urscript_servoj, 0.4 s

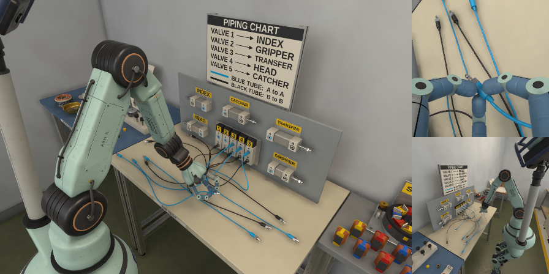R joints -7 21 135 -91 37 -31, 400 -95 87, 32 -56 -77, -43 64 -64, 10, tips 0 -13 131, 13 4 132, -11 4 132. Torso joints 288. Base. Camera -125 -561 799, 61 58 -55, 69 -72 0
servoj([-0.1297, 0.3590, 2.3628, -1.5851, 0.6493, -0.5352])
rq_move(237)
set_thumb([0.000, -0.013, 0.131])
set_index([0.013, 0.004, 0.132])
set_middle([-0.011, 0.004, 0.132])
set_torso([0.288])
set_base([0.000, 0.000, 0.0000])

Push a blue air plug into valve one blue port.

servoj([-0.2598, 0.3633, 2.2850, -1.6367, 0.6434, -0.6871])
rq_move(255)
set_index([0.006, 0.003, 0.129])
set_middle([-0.005, 0.004, 0.128])
